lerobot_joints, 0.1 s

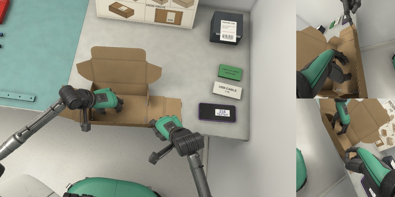R joints -4 33 -6 130 39 -82 -9, 365 -188 880, -8 -6 -99, 80 60 -10, 0, tips 32 78 94, 29 109 121, 5 40 64, -10 37 59, -22 38 54. L joints 29 26 -43 97 49 -64 -23, 449 22 818, 0 0 -100, -46 89 0, 35, tips 14 -21 124, 24 -72 126, 6 -69 125, -10 -40 66, -21 -39 59. Torso joints 306. Base. Camera 148 -140 1829, 34 2 -94, 14 -99 3
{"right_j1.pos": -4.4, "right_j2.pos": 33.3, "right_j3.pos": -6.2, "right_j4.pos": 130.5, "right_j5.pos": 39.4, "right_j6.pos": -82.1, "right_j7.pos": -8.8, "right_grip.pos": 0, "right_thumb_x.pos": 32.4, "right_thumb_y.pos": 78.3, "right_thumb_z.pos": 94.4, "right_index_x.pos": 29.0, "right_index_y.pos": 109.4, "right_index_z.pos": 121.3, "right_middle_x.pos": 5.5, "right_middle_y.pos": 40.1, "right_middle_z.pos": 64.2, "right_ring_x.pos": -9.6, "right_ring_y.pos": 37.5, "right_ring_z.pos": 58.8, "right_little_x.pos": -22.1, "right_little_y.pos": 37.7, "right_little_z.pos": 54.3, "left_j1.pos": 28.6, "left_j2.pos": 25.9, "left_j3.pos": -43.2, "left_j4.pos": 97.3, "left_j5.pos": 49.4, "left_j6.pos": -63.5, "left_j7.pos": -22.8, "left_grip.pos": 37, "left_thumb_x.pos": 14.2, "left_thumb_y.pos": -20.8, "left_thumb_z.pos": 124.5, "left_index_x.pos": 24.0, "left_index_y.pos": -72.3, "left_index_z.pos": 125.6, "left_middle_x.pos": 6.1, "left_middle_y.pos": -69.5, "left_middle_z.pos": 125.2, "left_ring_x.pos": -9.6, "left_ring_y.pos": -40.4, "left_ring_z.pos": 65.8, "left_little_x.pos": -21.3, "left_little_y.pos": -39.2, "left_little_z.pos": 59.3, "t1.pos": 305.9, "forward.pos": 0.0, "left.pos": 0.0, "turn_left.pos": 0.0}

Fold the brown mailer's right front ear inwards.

{"right_j1.pos": -5.2, "right_j2.pos": 33.9, "right_j3.pos": -4.5, "right_j4.pos": 130.2, "right_j5.pos": 40.9, "right_j6.pos": -80.9, "right_j7.pos": -10.5, "right_grip.pos": 0, "right_thumb_x.pos": 32.4, "right_thumb_y.pos": 78.0, "right_thumb_z.pos": 95.2, "right_index_x.pos": 28.0, "right_index_y.pos": 109.9, "right_index_z.pos": 121.6, "right_middle_x.pos": 5.4, "right_middle_y.pos": 40.1, "right_middle_z.pos": 64.1, "right_ring_x.pos": -9.7, "right_ring_y.pos": 37.7, "right_ring_z.pos": 59.1, "right_little_x.pos": -22.1, "right_little_y.pos": 37.7, "right_little_z.pos": 54.5, "left_j1.pos": 28.1, "left_j2.pos": 25.7, "left_j3.pos": -43.6, "left_j4.pos": 96.3, "left_j5.pos": 49.2, "left_j6.pos": -62.9, "left_j7.pos": -23.3, "left_grip.pos": 20, "left_thumb_x.pos": 17.8, "left_thumb_y.pos": -27.5, "left_thumb_z.pos": 123.6, "left_index_x.pos": 23.9, "left_index_y.pos": -71.2, "left_index_z.pos": 125.6, "left_middle_x.pos": 6.0, "left_middle_y.pos": -69.8, "left_middle_z.pos": 125.2, "left_ring_x.pos": -9.7, "left_ring_y.pos": -40.1, "left_ring_z.pos": 65.5, "left_little_x.pos": -21.1, "left_little_y.pos": -39.2, "left_little_z.pos": 59.4, "t1.pos": 305.4, "forward.pos": 0.2, "left.pos": 0.0, "turn_left.pos": 0.0}
